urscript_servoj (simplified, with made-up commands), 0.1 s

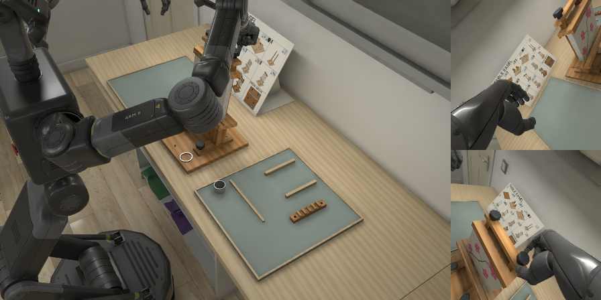R joints 117 33 -92 76 105 -70 17, 556 -105 1233, -7 9 -99, 86 52 -1, 19, tips 17 24 124, 14 70 125, 6 45 69, -10 42 62, -22 40 55. L joints 116 66 -91 90 103 -75 -4, 497 344 1191, 0 0 -100, -87 50 0, 37, tips 15 -21 124, 21 -73 125, 4 -73 125, -12 -73 122, -27 -75 109. Torso joints 327. Base. Camera -40 -1010 1887, 37 61 -70, 85 -53 0
right: servoj([2.0499, 0.5716, -1.6093, 1.3327, 1.8336, -1.2252, 0.3002])
right: rq_move(205)
right: set_thumb([0.017, 0.024, 0.124])
right: set_index([0.014, 0.070, 0.125])
right: set_middle([0.006, 0.045, 0.069])
right: set_ring([-0.010, 0.042, 0.062])
right: set_little([-0.022, 0.040, 0.055])
left: servoj([2.0315, 1.1519, -1.5951, 1.5774, 1.7988, -1.3019, -0.0642])
left: rq_move(157)
left: set_thumb([0.015, -0.021, 0.124])
left: set_index([0.021, -0.073, 0.125])
left: set_middle([0.004, -0.073, 0.125])
left: set_ring([-0.012, -0.073, 0.122])
left: set_little([-0.027, -0.075, 0.109])
set_torso([0.327])
set_base([0.000, 0.000, 0.0000])

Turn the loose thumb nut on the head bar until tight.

right: servoj([2.0500, 0.5722, -1.6095, 1.3344, 1.8324, -1.2238, 0.3019])
right: rq_move(202)
right: set_thumb([0.007, 0.024, 0.124])
right: set_index([0.024, 0.070, 0.125])
right: set_middle([0.006, 0.045, 0.068])
right: set_ring([-0.010, 0.042, 0.061])
left: set_index([0.021, -0.072, 0.125])
left: set_ring([-0.012, -0.074, 0.122])
left: set_little([-0.028, -0.075, 0.109])
set_base([0.000, 0.000, 0.0002])
